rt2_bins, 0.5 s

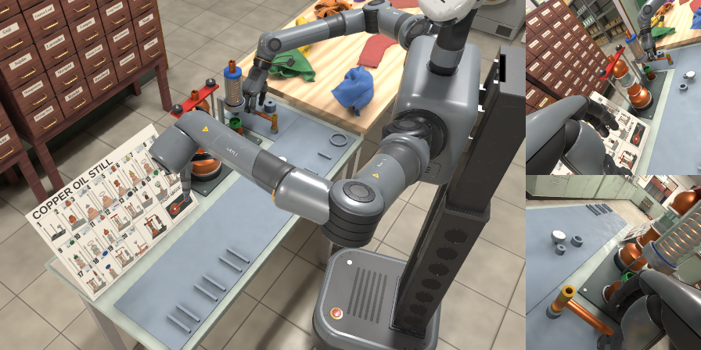R 581 -234 867, 1 0 -100, 27 96 0, 35, tips 17 21 123, 26 73 124, 6 73 125, -13 40 67. L 556 346 1118, 0 0 -100, -59 81 0, 56, tips 17 -11 124, 27 -83 125, 6 -83 125, -13 -40 67. Base. Camera 141 992 1956, 22 -63 -74, -95 -32 0

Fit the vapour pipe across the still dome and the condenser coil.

0 128 128 112 128 128 128 200 128 131 128 128 124 128 128 123 128 128 128 128 128 128 128 128 128 126 107 128 128 128 128 128 128 128 128 128 128 128 128 128 128 128
